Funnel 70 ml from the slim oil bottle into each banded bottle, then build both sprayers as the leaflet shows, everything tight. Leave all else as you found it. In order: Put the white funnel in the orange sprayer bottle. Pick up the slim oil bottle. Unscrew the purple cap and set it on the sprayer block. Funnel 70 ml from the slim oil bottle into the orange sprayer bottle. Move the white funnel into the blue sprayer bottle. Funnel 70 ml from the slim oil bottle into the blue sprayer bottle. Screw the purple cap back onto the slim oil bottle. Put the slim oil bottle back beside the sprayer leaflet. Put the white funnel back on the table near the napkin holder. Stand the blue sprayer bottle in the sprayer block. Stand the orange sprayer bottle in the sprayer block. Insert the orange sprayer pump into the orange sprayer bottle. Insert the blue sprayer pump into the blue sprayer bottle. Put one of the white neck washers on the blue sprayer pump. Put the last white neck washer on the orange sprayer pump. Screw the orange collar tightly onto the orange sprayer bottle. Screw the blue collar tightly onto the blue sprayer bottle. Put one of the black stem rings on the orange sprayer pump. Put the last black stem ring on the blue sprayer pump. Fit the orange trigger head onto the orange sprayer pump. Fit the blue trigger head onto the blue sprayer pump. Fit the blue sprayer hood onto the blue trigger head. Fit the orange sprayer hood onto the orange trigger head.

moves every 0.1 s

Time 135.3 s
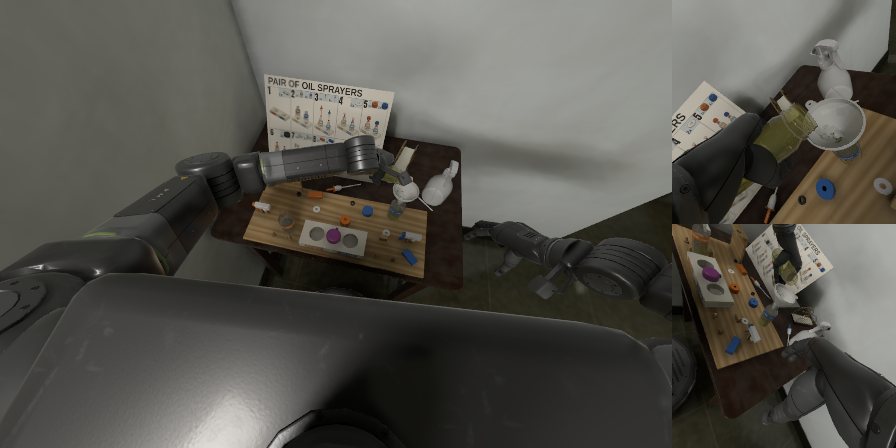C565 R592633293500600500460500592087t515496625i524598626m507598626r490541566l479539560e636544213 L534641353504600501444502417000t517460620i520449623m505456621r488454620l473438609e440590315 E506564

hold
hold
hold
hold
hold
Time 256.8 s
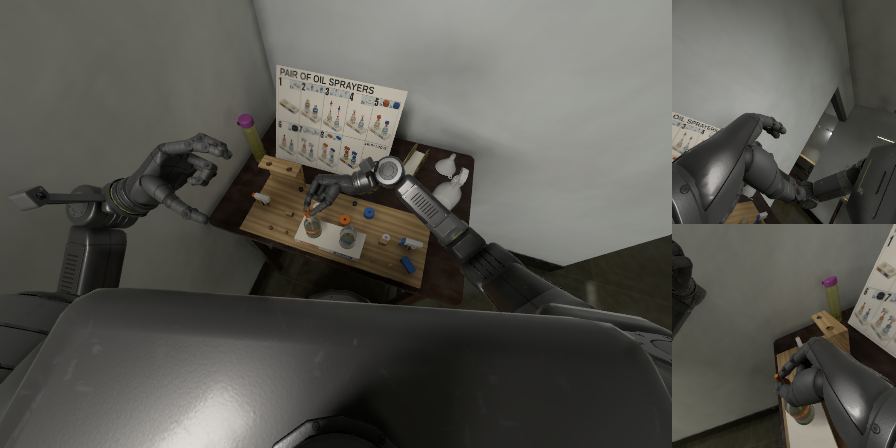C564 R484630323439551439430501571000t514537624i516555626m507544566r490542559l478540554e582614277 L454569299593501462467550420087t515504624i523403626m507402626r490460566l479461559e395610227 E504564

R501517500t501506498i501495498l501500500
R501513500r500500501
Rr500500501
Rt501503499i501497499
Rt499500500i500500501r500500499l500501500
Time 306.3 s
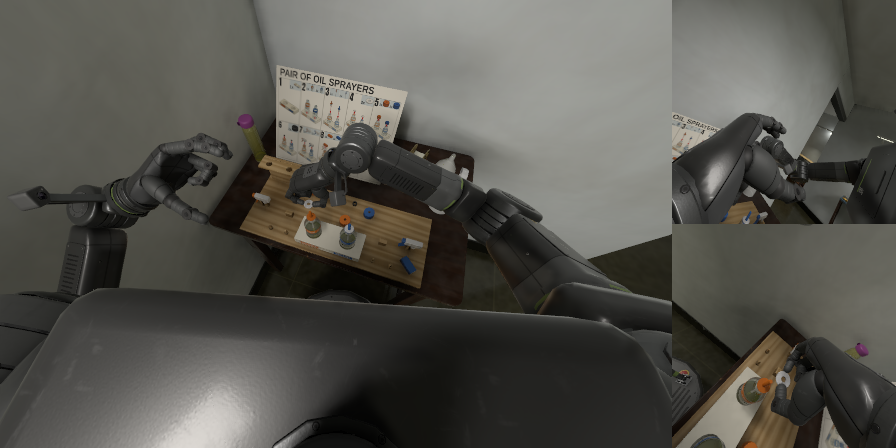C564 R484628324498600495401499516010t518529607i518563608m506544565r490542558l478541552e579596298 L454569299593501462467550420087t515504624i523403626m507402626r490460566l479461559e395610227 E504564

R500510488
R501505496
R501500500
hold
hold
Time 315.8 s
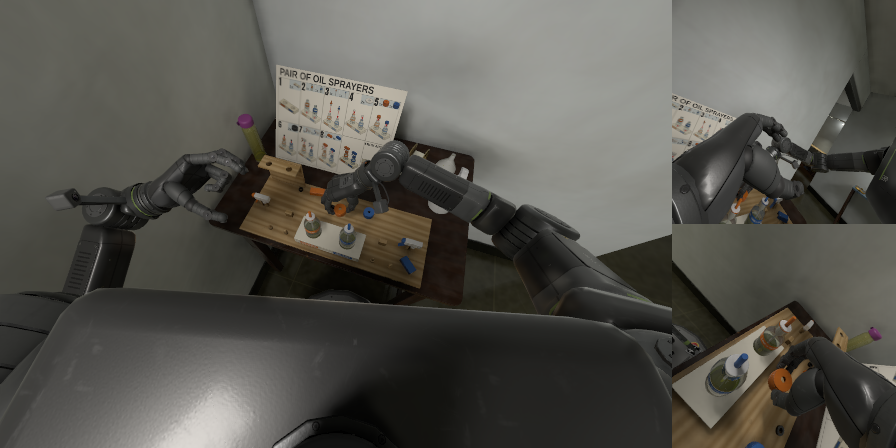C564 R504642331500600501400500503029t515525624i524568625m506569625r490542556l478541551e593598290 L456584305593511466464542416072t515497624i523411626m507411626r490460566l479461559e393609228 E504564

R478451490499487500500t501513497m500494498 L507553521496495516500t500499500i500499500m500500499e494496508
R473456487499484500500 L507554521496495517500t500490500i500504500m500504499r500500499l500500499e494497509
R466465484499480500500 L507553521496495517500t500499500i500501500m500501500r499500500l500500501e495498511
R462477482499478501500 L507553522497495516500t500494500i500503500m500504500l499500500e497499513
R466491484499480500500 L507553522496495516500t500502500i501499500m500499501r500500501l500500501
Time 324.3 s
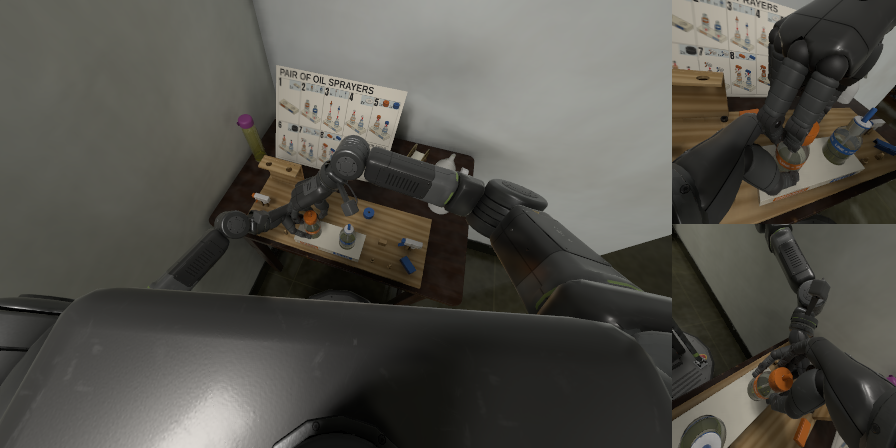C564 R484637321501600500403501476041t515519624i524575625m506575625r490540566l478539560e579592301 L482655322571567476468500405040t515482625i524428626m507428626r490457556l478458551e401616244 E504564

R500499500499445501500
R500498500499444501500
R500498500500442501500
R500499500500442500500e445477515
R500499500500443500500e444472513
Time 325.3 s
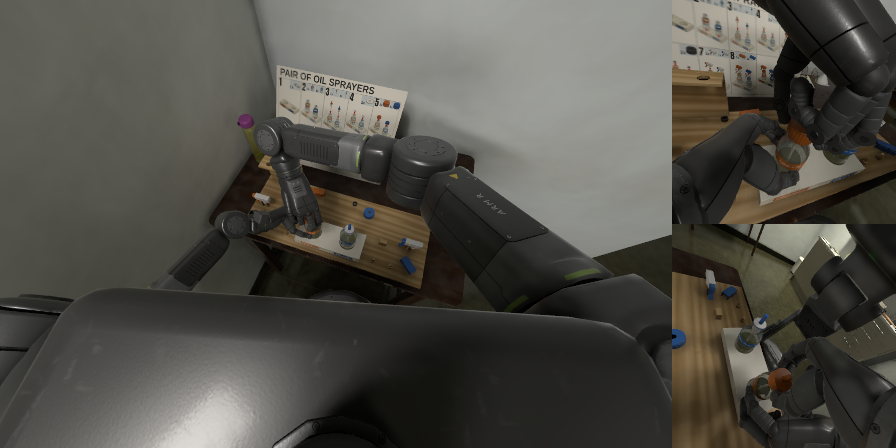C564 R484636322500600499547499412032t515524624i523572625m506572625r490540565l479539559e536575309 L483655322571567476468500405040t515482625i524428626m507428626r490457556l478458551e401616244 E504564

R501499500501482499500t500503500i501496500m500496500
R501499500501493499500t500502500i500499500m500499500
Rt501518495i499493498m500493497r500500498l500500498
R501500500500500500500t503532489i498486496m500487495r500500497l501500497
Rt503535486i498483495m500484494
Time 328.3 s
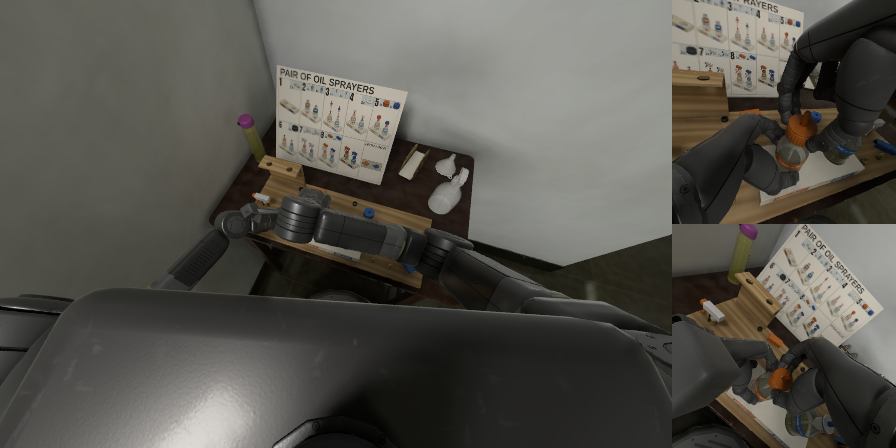C564 R484637321499600500514500599028t516526624i524569625m506570624r490543556l478542551e556612286 L483655322571567476468500405040t515482625i524427626m508427626r490457556l478458551e401616244 E504564

hold
hold
hold
Rt501513497i499494499m500494498
Rt500503500i500499500m500499500
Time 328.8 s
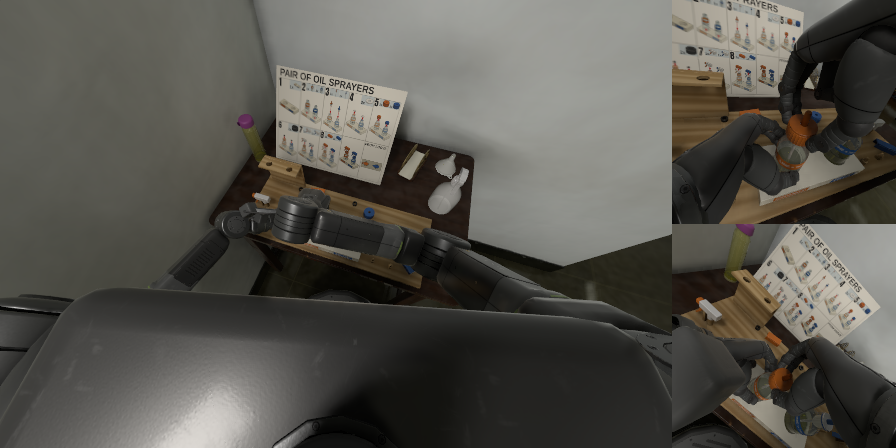C564 R484637321500600501515499599029t516526624i523570625m506570625r490543556l478542551e555612286 L483655322571567476468500405040t515482625i524427626m508427626r490457556l478458551e401616244 E504564

Rt500499500i500501500m500501500
Rt500499500i500502500m500502500
Rt500499500i500502500m500502500
Rt500498500i500503500m500503500
Rt500497500
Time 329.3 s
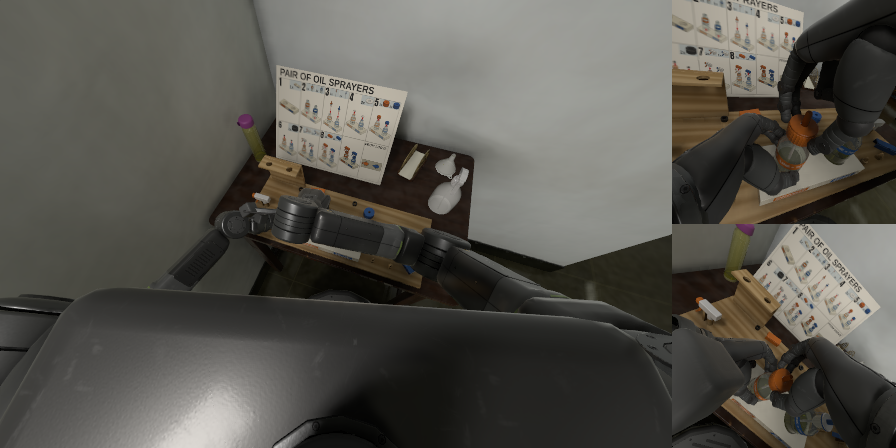C564 R484637321500600500515499599035t515522624i523573625m506573625r490543556l478542551e555612286 L483655322571567476468500405040t515482625i524428626m508428626r490457556l478458551e401616244 E504564

hold
Rt500498500r500499501l500499501
Rt500498500i500501500r500499502l500500503
R501499500500497500500m500501500r500498506l500499503
R501499500500486500500r500499504l501498506e515495507
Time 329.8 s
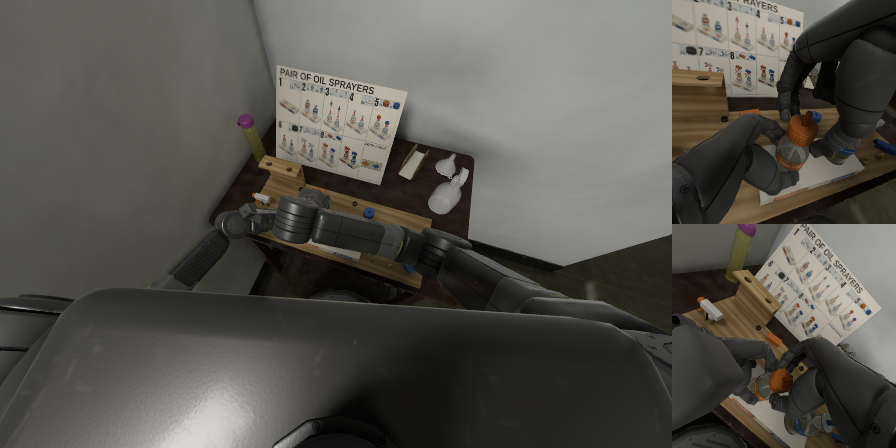C564 R484637321501600500512499599040t515520624i524574625m506574625r490541560l478541554e555612286 L483655322571567476468500405040t515482625i524428626m508428626r490457556l478458551e401616244 E504564

R501499500500473500500r500497504
R502499500500459501500r500498503l500500503
R502500500499449501500m501500500r500499503l500500502e549480513
R502499500499444501500
R501499500499443501500r500500502 Lt505457484
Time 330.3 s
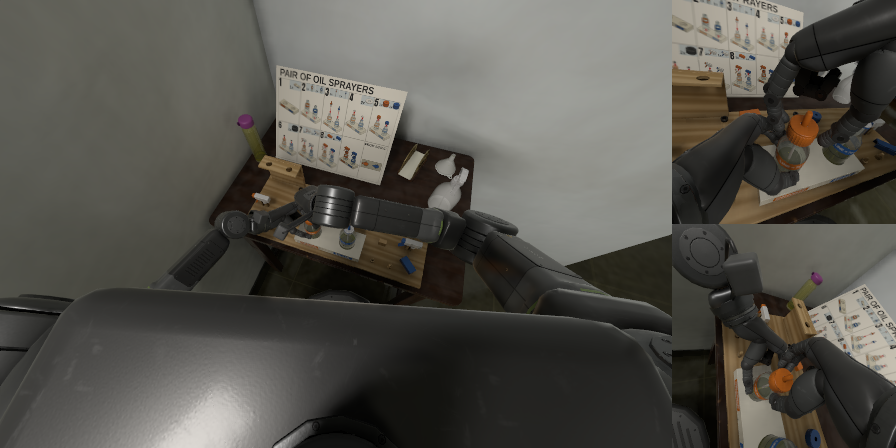C564 R484637321501600500440501580040t515519624i524575625m507575625r490539564l478539559e574605292 L482655322571567476468500405040t515482625i524428626m508428626r490457556l478458551e401616244 E504564

R501499500499443501500r500500502l501500501
R501498501500444501500r500501501
R501498501500447501500r500501501
R501498501499448502500
R501498501499449501500e489474520
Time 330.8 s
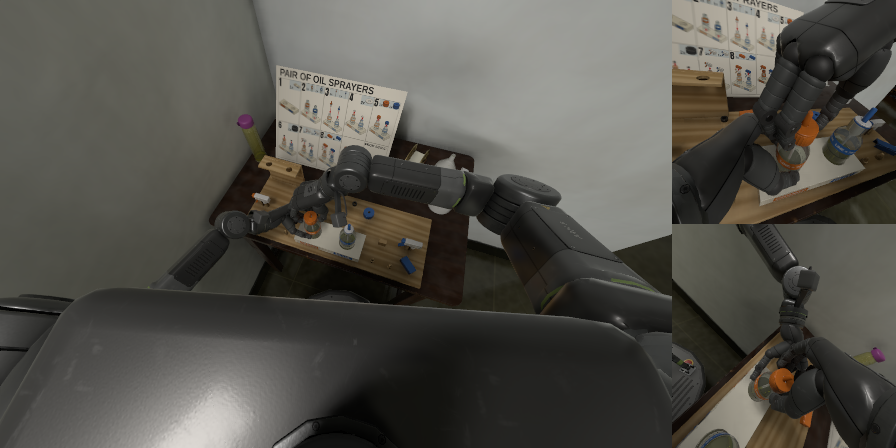C564 R484637321501600500400501501040t515519624i524575625m507575625r490540566l479539560e583589301 L482655322571567476468500405040t515482625i524428626m508428626r490457556l478458551e401616244 E504564

R500498501499449501500
R500498501499447501500
R500499500499445501500
R500499500499443501500
R500499500500443500500
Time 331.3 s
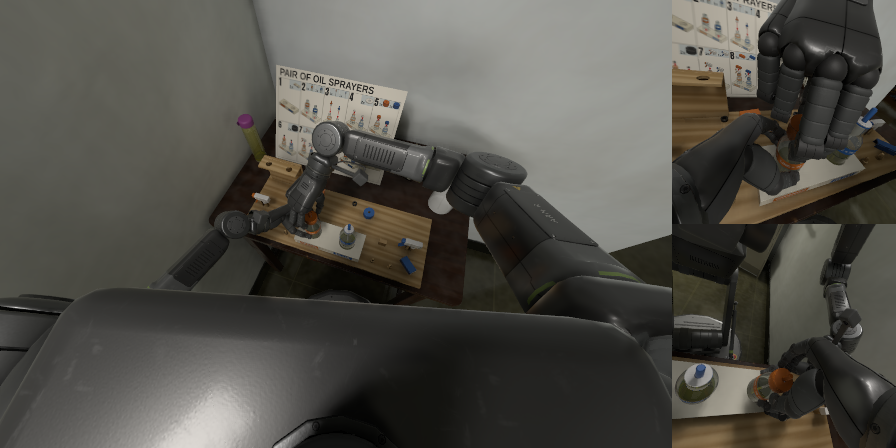C564 R484637321500600499438500421040t515519624i524575625m507575625r490540566l479539560e567583308 L482655322571567476468500405040t515482625i524428626m508428626r490457556l478458551e401616244 E504564

R500499500500443500500e442479511
R500499500500443499500t500501500i500499500
R500498501500443499500t500504500i500498500m500499500
R500499500500442499500t500501500i500499500m499500500
R501499500500449499500t500504500i500498500m500498500e459486494
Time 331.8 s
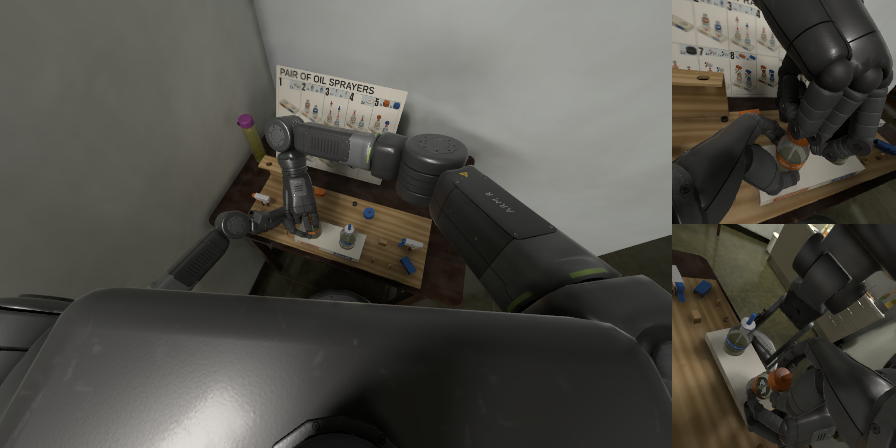C564 R484637321500600499529499404037t515521624i523573625m506574625r490540566l479539560e541575310 L483655322571567476468500405040t516482625i524428626m508428626r490457556l478458551e401616244 E504564

R501499500501460499500t499500500i500499500m500499500
R502499500501474499500t500504500i500495500m500496500
Rm500496500
Rm500496500
R501499500500500500500t501509498i500496499m500497499r500500499l500500499
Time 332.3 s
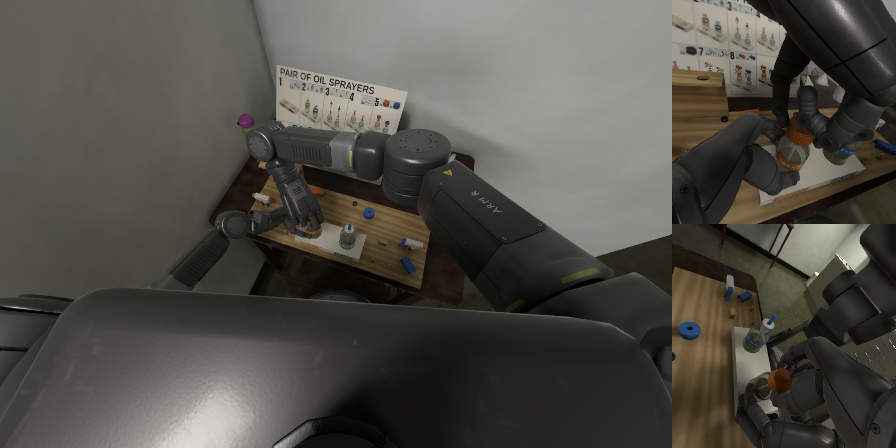C564 R484637321501600500556499417032t515523624i524570626m506570625r490540566l479539560e533572309 L483655322571567476468500405040t516482625i524428626m507428626r490457556l478458551e401616244 E504564

Rt502523493i499489497m499491497r500500497l500500497
Rt503533488i498484495m499486494
R501499500500508500500t503529490i498485496m500487495r500500497
R501499500501520500500r500500497l501500498
R501499499501535500500t502526491m500488496l501501498
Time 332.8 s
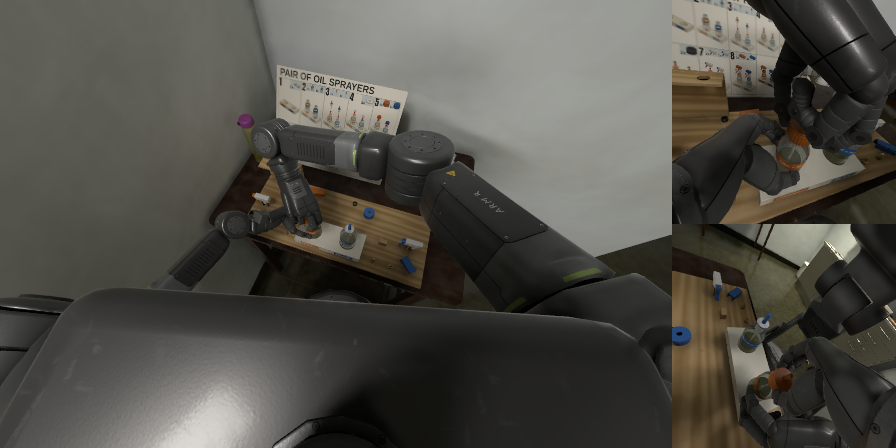C564 R484637322501600500541500409028t514526624i524569625m506570624r491540562l479540556e535573309 L483655322571567476468500405040t516482625i524428626m508428626r490457556l478458551e401616244 E504564

R502500499500548500500t503523493i498487497m499489497r500500497l501501498e536510505
R502500499500554501500t503520494i498490497m499491497r500500497l500500498
R502499500500557501500t504517496i499491498m500492498l500500498
R501500499500557501500t503514496i499492498m500493498r499501497l500500498e557514498
R501500499500557500500t503513497i499493499m500494499l500501498
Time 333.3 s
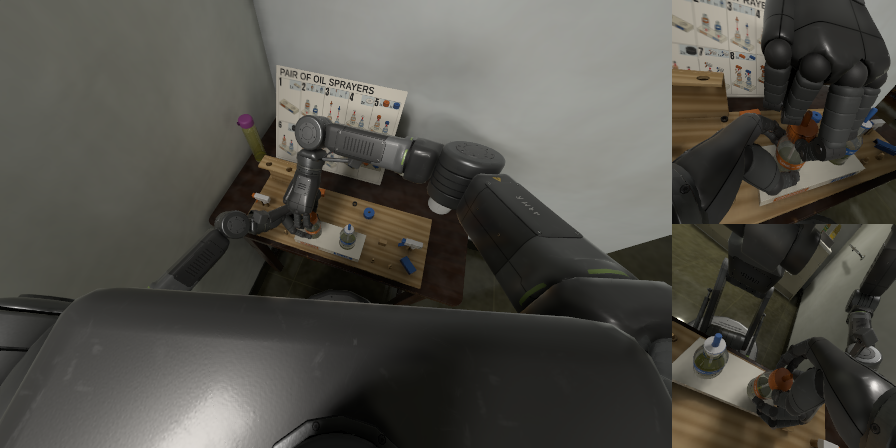C564 R484637321501600500453500412029t514526624i524569625m506570625r490540558l479540553e557579311 L482655322571567476468500405040t515482625i524428626m508428626r490457556l478458551e401616244 E504564

R501500499500557500500t503512497
R501500499500557501500t503514497m500494498r500501499l500501499
R501500498500554501500t503513497r500502499e545503490
R501500498500550501500t502513497m500495498
R500500499500548500500e526506489
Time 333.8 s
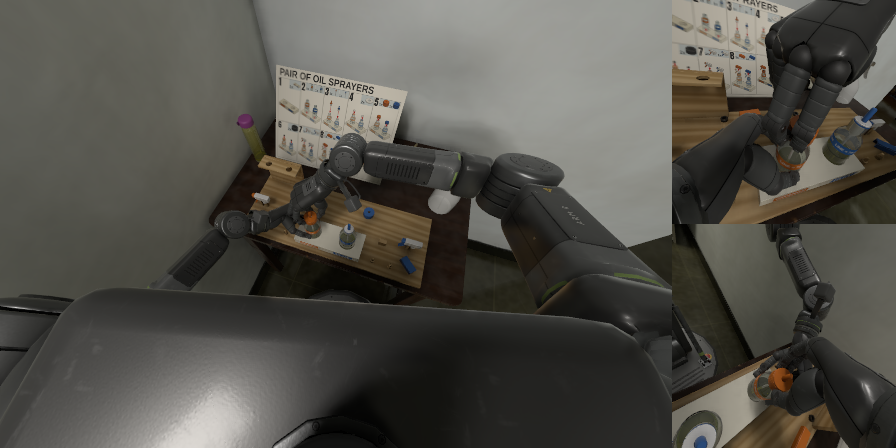C564 R484637321500600500401500483029t515525624i524569626m506570625r490542556l478542551e579581306 L482655322571567476468500405040t515482625i524428626m508428626r490457556l478458551e401616244 E504564

R500499499500547500500
R500500499500546500500
R500500499501548500500
R500500499501552500500
R499500500501555500500
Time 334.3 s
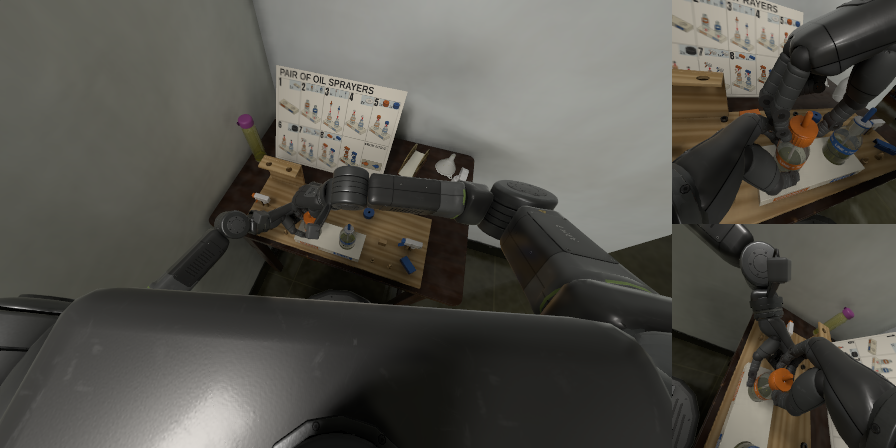C564 R484637321500600500420500560029t514525624i524569626m506570625r490542556l478542551e583591300 L482655322571567476468500405040t515482625i524428626m508428626r490457556l478458551e401616244 E504564

R499500500500557500500
R499500500500558500500t504513497
R500500500500558499500
R500500500500551498500
R501500500500541498500t503512498i499494499m500495499e457513491
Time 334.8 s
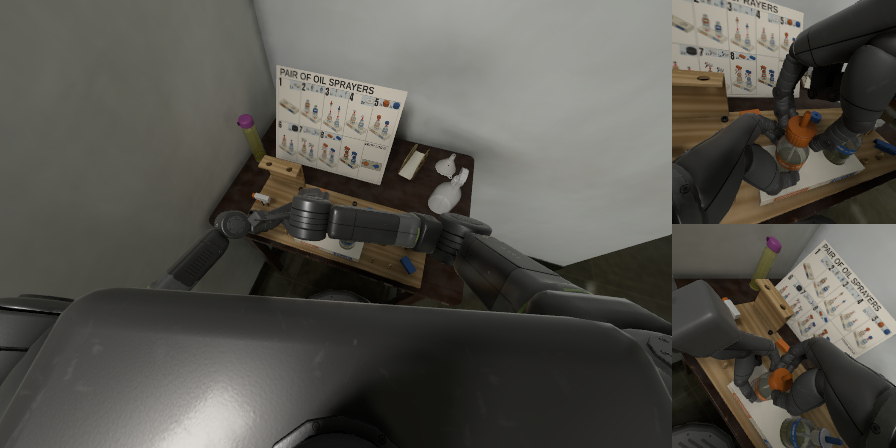C564 R483637321499600500498500600029t514525624i524569626m506570625r490542556l478542551e564607292 L482655322571567476468500405040t515482625i524428626m508428626r490457556l478458551e401616244 E504564

R501500500500526498500t501505499i499497499m500498499 Lt503457484m498523491
Rt499500500i500501500m500501500
R501500500500503499500t500499500m500501500
Rt500498500i500502500m500502500
Rt501498500i500502500m500502500
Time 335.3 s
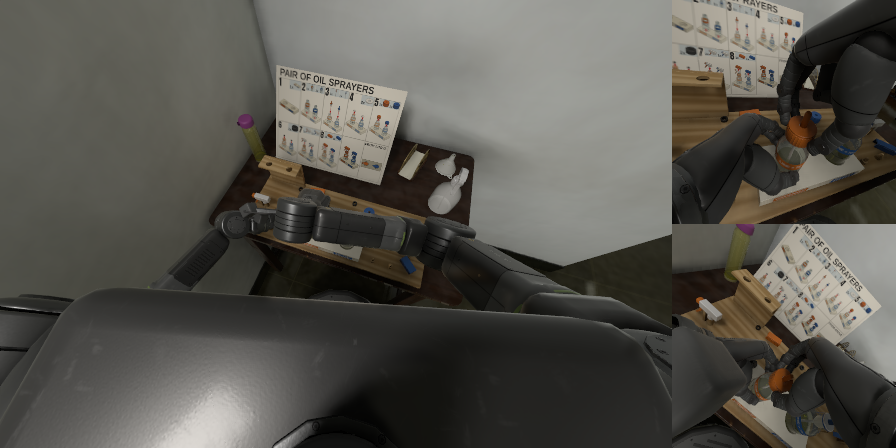C564 R483637321500600500515500599034t513523624i524571626m506572625r490542556l478542551e557608291 L483655322571567476468500405040t515482625i524428626m507428626r490457556l478458551e401616244 E504564

Rt501496500i500504500m500504500
Ri500504500m500503500
Rm500501500r500498503l500498504
Rr500498506l500499503
Rl501498504
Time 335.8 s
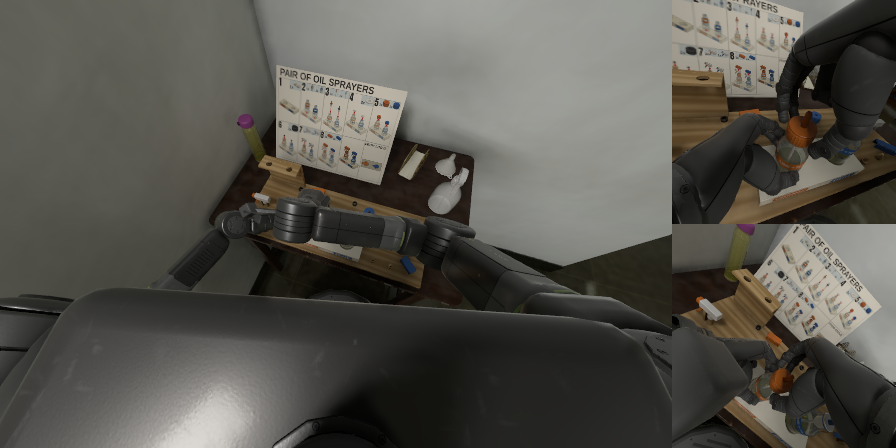C564 R483637321500600500515500599040t514519624i524575626m506575625r490540560l478540554e557608291 L483655322571567476468500405040t515482625i524428626m507428626r490457556l478458551e401616244 E504564

Rl501499504
Rr500500502l501499504
Rr500500502l500500503
Rr500500502l500500502
Rr500500502
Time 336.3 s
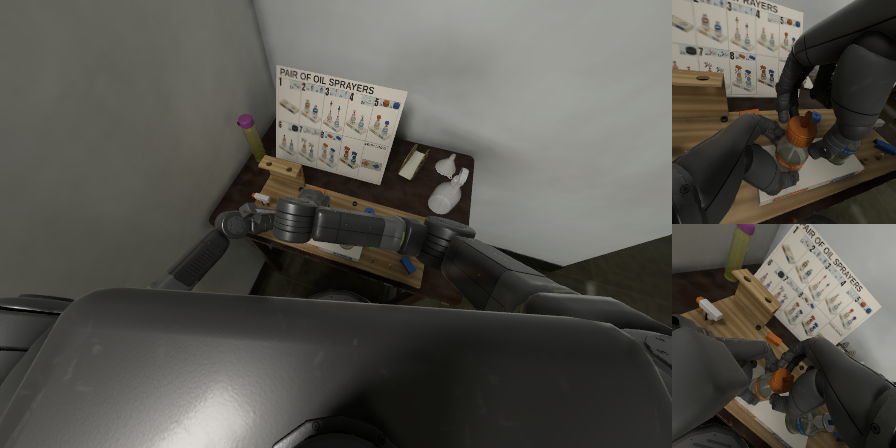C564 R483637321500600500515500599040t514519624i524575626m506574625r490540564l479539559e557608291 L483655322571567476468500405040t515482625i524428626m507428626r490457556l478458551e401616244 E504564

R501499500500497500500r500500502
R501499500500486500500
R502499500500473500500
R502500500500459500500e542484511
R502500500499449500500
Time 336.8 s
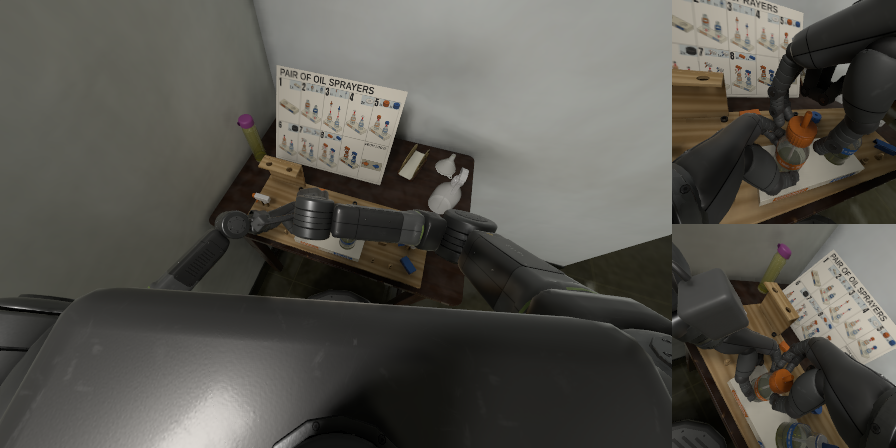C564 R484638321501600501474500597040t514519624i524575626m506574625r490540566l479539559e566605293 L483655322571567476468500405040t515482625i524428626m507428626r490457556l478458551e401617244 E504564

R502500500499444501500
R502499500499443501500
R502499499499444501500e533464517
R501499500499445501500
R501499501499449501500
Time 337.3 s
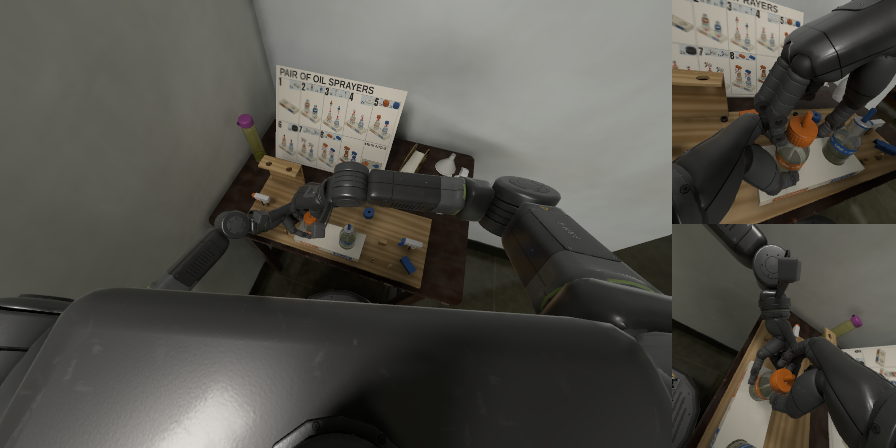C564 R484638321501600500407501536040t514519624i524575626m506574625r490540566l479539559e583589301 L482655322571567476468500405040t515482625i524428626m507428626r490457556l478458551e401616244 E504564

R501498502499453502500
R501498502499454502500
R501498501499453501500
R500499500499451501500
R500499500500448501500
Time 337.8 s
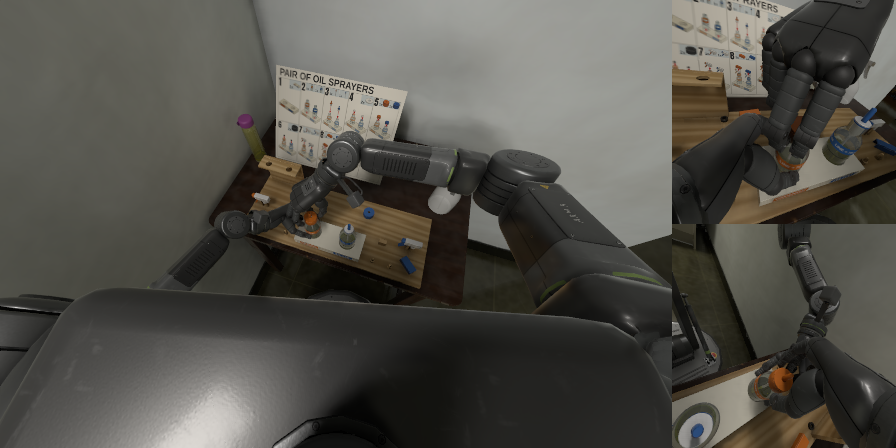C564 R484637321501600499409500458040t514519624i524575626m506574625r490540566l479539559e578580307 L482655322571567476468500405040t515482625i524428626m507428626r490457556l478458551e401616244 E504564

R500499500500445501500
R500499500500443500500
R500499501500443500500
R500499500500442499500
R500499500500443499500t501501500i500499500e441484501
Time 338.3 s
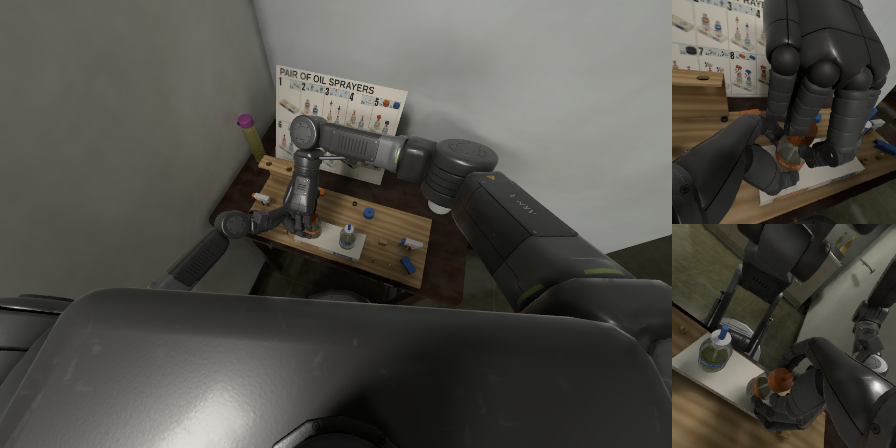C564 R484637321500600499482499402040t514519624i524575626m506574625r490540566l479539559e554578311 L483655322571566476468500405040t515482625i524428626m507428626r490457556l478458551e401616244 E504564

R500499500500442499500t501507499i499496499m500498500l500500499
R501499501500446499500t501501500i500499500m501500500l501500500
R501499500501454499500t501507499i500496499m500497499r500500499l500500499
R502499500501467499500t500501500i500498500m500498500r500500501l500500501
R502499500501481500500t500503500i500495500m500496500e489493499
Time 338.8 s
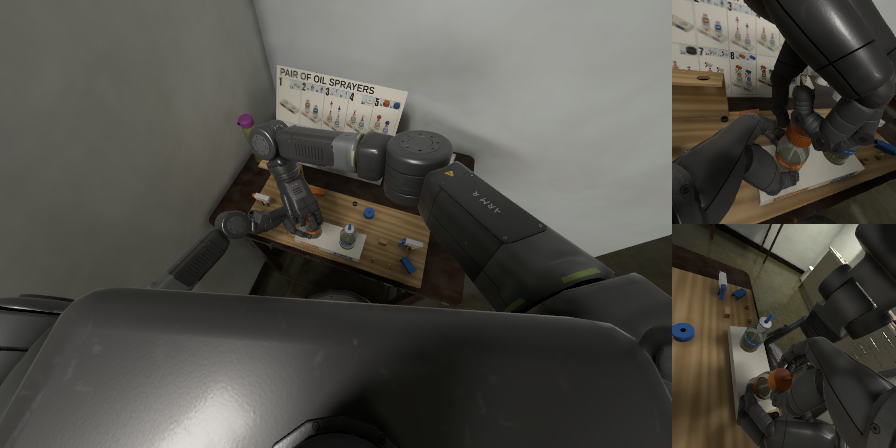C564 R484637321501600499554499416033t516524624i524571625m506572625r490540566l479539559e534573309 L483655322571566476468500405040t515482625i524428626m507428626r490457556l478458551e401616244 E504564

Rt499498501i500501501m500497501r500500501
Rt500502500i500499500m500499500
Rt501518495i499492498m500494498r500500498l500500498
Rt502528490i498486496m500489495r500500497l501500497
R501500500500504499500t502522493i499489497m500490496r500500497
